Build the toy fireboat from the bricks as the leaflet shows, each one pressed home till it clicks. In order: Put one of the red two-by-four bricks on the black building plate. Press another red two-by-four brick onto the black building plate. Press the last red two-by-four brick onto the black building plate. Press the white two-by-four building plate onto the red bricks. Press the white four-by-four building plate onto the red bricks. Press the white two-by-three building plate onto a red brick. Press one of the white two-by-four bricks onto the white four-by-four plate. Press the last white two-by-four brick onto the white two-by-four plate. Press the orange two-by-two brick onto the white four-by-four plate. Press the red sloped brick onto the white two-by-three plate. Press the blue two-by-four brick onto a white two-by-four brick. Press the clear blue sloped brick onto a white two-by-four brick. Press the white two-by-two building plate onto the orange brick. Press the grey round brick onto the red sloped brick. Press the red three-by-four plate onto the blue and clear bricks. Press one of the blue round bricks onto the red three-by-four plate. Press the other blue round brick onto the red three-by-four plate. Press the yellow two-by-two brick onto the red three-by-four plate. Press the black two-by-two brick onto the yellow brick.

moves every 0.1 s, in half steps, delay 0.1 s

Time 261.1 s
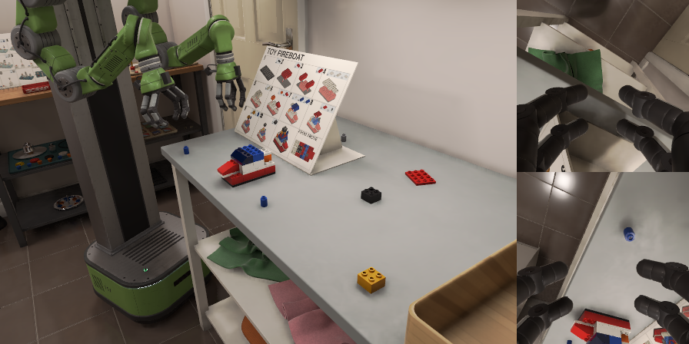C526 R433590523521597485556500583058t518463638i518537637m482537637r482463637e357565557 L474601592507600496550500587027t518522647i518478646m482478646r482522647e410563638

B488558454
B488561451
B488562451
B487562451
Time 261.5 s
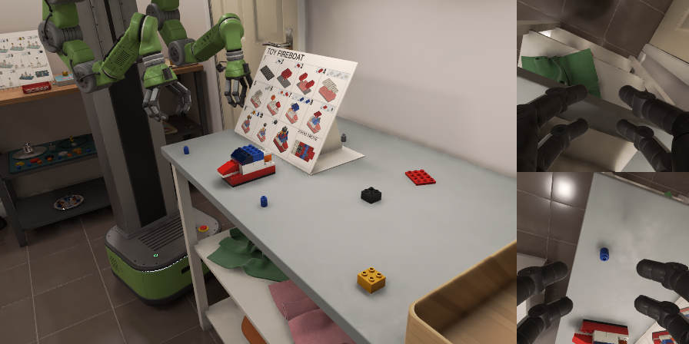C526 R431590538519597483567500574058t518463638i518537637m482537637r482463637e361566581 L482601599507600495562500579027t518522647i518478646m482478646r482522647e425563654

B488559453
B488556455
B489551459
B490545464
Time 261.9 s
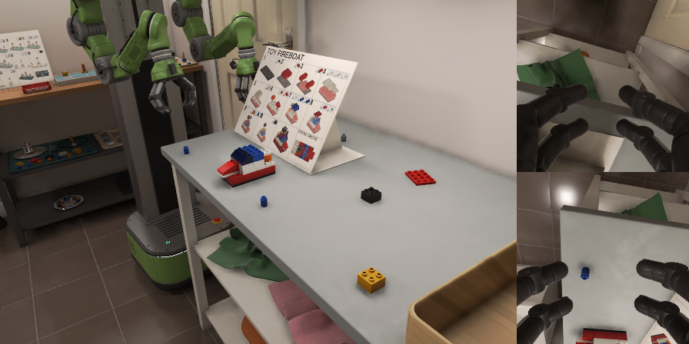C526 R432590553516597480577500564058t518463638i518537637m482537637r482463637e369566606 L491601607506600493572500569027t518522647i518478646m482478646r482522647e443563668

B492538470
B494529477
B495520484
B497511491
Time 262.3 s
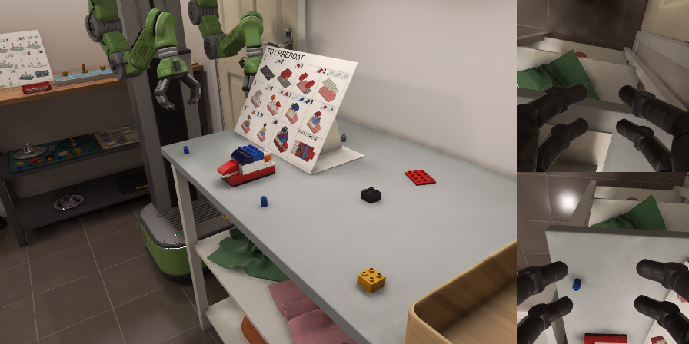C526 R434590561514597478582500557058t518463638i518537637m482537637r482463637e376566621 L497601610505600493578501563027t518522647i518478646m482478646r482522647e456563676

hold
hold
hold
hold
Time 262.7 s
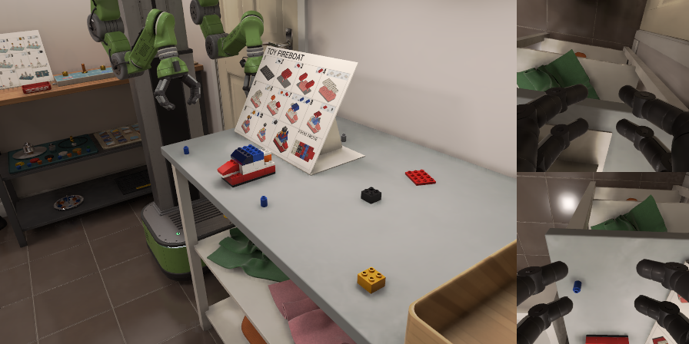C526 R434590561514597479583500556058t518463638i518537637m482537637r482463637e377566624 L497601609505600493578500562027t518522647i518478646m482478646r482522647e458563677

hold
hold
hold
hold
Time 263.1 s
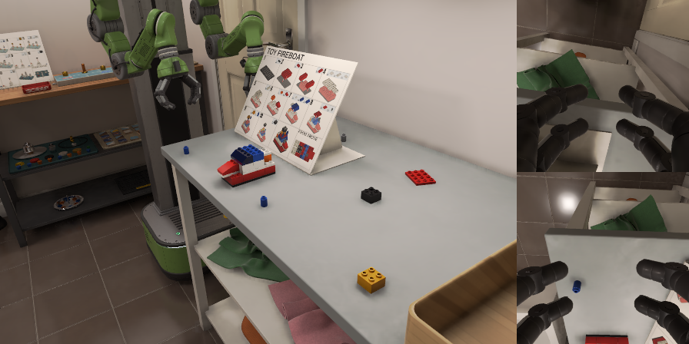C526 R434590562514597479583500556058t518463638i518537637m482537637r482463637e377566623 L497601610505600493578500562027t518522647i518478646m482478646r482522647e458563677

hold
L520498513
L544500523
L567500526
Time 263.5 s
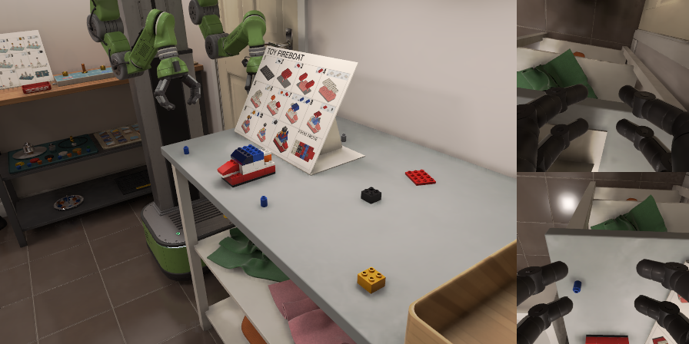C526 R434590562514597479583500556058t518463638i518537637m482537637r482463637e377566623 L501601611505600493578500562027t518522647i518478646m482478646r482522647e458562677

L582500519500506500500
L587500498500526498500
L585500476497546496500
L574502454497554496500
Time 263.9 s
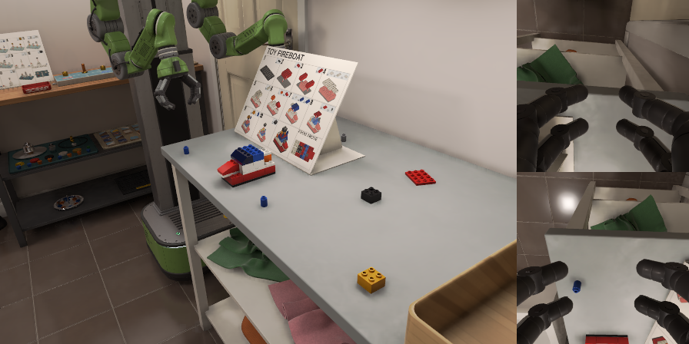C526 R434590562514597479583500556058t518463638i518537637m482537637r482463637e377566623 L519601612504600492586501551027t518522647i518478646m482478646r482522647e463561672

L563502435497556496500
L553500425495556497500
L546500420496556499500
L541502416496558499500
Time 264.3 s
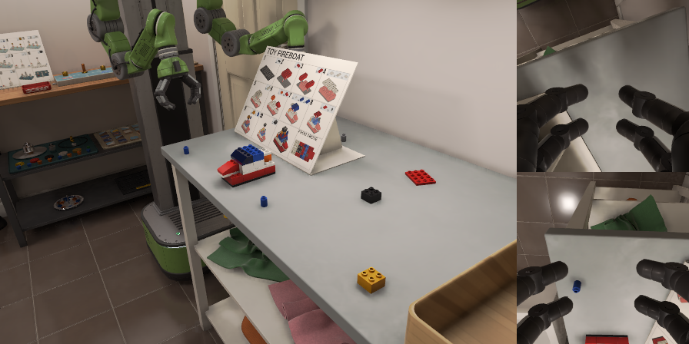C526 R434590562514597478583500556058t518463638i518537637m482537637r482463637e377566624 L532602598500599489599501511027t518522647i518478646m482478646r482522647e477558659

L537502415493558497500
L535502413493556497500
L533500414496556499500
L532500418496554499500
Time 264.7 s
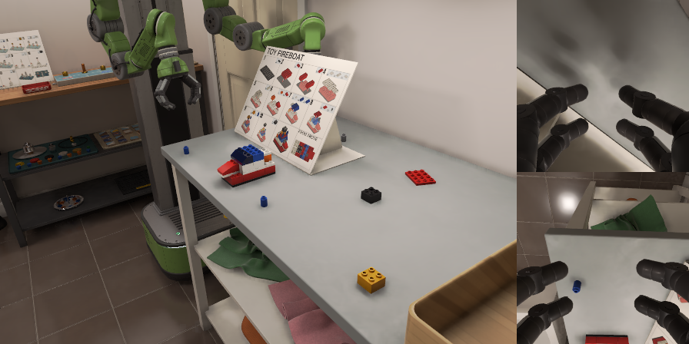C526 R434590562514597478583500556058t518463638i518537637m482537637r482463637e377566624 L541603579495599488595501469027t518522647i518478646m482478646r482522647e490550645

L529500425494548499500
L519500440494538499500
L512498460496526499500
L505498479498514498500
